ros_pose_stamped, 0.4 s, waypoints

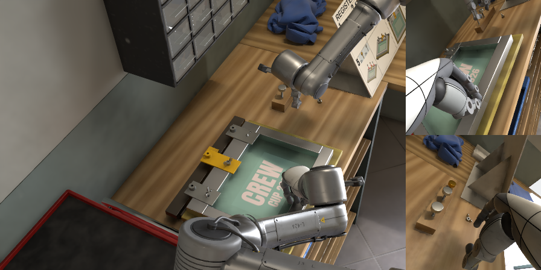R 551 -416 892, 2 -1 -100, -21 -98 1, 21, tips 15 25 122, 17 77 123, 7 47 80, -11 43 72. L 435 -84 878, 1 -1 -100, -74 67 -1, 0, tips 18 -46 133, 24 -56 134, 6 -58 134, -11 -61 131. Base. Camera 222 631 1926, 38 -57 -73, -89 -45 -11
right_pose: {position: {x: 0.5509, y: -0.4164, z: 0.8923}, orientation: {x: 0.994, y: -0.107, z: 0.009, w: 0.004}}
right_gripper: {position: 0.0210}
right_thumb: {thumb_x: 0.0154, thumb_y: 0.0246, thumb_z: 0.1219}
right_index: {index_x: 0.0171, index_y: 0.0765, index_z: 0.1232}
right_middle: {middle_x: 0.0067, middle_y: 0.0469, middle_z: 0.0804}
right_ring: {ring_x: -0.0106, ring_y: 0.0433, ring_z: 0.0715}
left_pose: {position: {x: 0.4354, y: -0.0841, z: 0.8779}, orientation: {x: -0.408, y: 0.913, z: -0.004, w: 0.001}}
left_gripper: {position: 0.0000}
left_thumb: {thumb_x: 0.0179, thumb_y: -0.0461, thumb_z: 0.1327}
left_index: {index_x: 0.0243, index_y: -0.0565, index_z: 0.1341}
left_middle: {middle_x: 0.0061, middle_y: -0.0582, middle_z: 0.1342}
left_ring: {ring_x: -0.0113, ring_y: -0.0615, ring_z: 0.1313}
base: {forward: 0.0000, left: 0.0000, turn_left: 0.000}

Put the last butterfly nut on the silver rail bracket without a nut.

right_pose: {position: {x: 0.5217, y: -0.4889, z: 0.8484}, orientation: {x: 0.989, y: -0.149, z: 0.001, w: 0.002}}
right_gripper: {position: 0.0211}
right_thumb: {thumb_x: 0.0153, thumb_y: 0.0248, thumb_z: 0.1219}
right_index: {index_x: 0.0169, index_y: 0.0764, index_z: 0.1232}
right_middle: {middle_x: 0.0067, middle_y: 0.0469, middle_z: 0.0801}
right_ring: {ring_x: -0.0106, ring_y: 0.0433, ring_z: 0.0716}
left_pose: {position: {x: 0.4356, y: -0.0830, z: 0.8669}, orientation: {x: -0.409, y: 0.912, z: 0.000, w: 0.001}}
left_thumb: {thumb_x: 0.0169, thumb_y: -0.0435, thumb_z: 0.1335}
left_index: {index_x: 0.0243, index_y: -0.0575, index_z: 0.1342}
left_middle: {middle_x: 0.0061, middle_y: -0.0593, middle_z: 0.1342}
left_ring: {ring_x: -0.0113, ring_y: -0.0622, ring_z: 0.1313}
base: {forward: 0.0001, left: -0.0001, turn_left: 0.000}
